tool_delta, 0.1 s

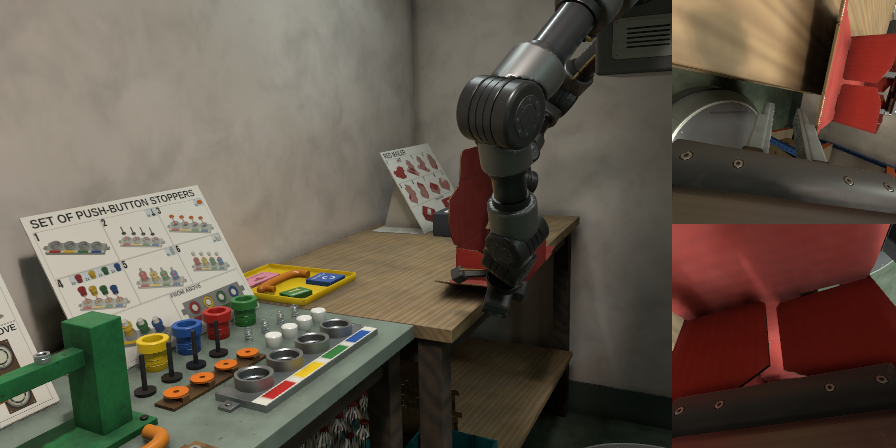R 430 402 1590, -23 88 -42, 87 0 -49, 90. L 310 416 1253, 8 64 76, 39 -73 57, 24. Base. Camera 1160, -1 18 98, 100 5 0

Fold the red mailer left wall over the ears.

R506500510500500500501 L507525488500500495506 B500500500
